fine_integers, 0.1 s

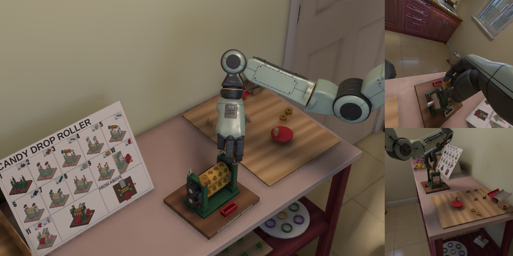R 542 321 188, 0 0 -100, -58 81 0, 14, tips 17 40 148, 32 75 150, 7 72 150, -14 52 67. Base. Camera -197 1321 1358, 51 -56 -66, -74 -67 0
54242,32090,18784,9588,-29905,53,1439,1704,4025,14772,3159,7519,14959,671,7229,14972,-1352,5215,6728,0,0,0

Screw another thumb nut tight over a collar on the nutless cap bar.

54231,32064,18814,9582,-29908,53,0,1962,6555,13859,2842,5778,14345,808,6102,14369,-1352,5213,6677,6,-1,-1
